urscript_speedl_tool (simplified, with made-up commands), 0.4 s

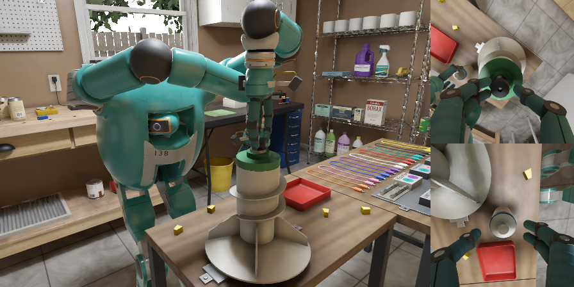R 110 335 781, 0 100 1, -56 -1 83, 72, tips 0 -45 145, 12 44 146, -12 44 146. L 87 170 588, 0 100 1, -36 1 -93, 37, tips 0 28 145, 12 -26 146, -12 -26 146. Base. Camera 459, -1 29 96, 100 3 0

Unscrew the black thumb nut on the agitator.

right: speedl(in_tool([0.000, 0.000, 0.000, 0.00, 0.00, 0.00]), a=5)
right: rq_move(108)
right: set_thumb([0.000, 0.000, 0.000])
right: set_index([0.000, 0.000, 0.000])
right: set_middle([0.000, 0.000, 0.000])
left: speedl(in_tool([-0.006, -0.004, 0.001, -0.01, 0.01, 2.25]), a=5)
left: rq_move(180)
left: set_thumb([0.000, 0.000, 0.000])
left: set_index([0.000, 0.000, 0.000])
left: set_middle([0.000, 0.000, 0.000])
set_base([0.000, 0.000, 0.000])
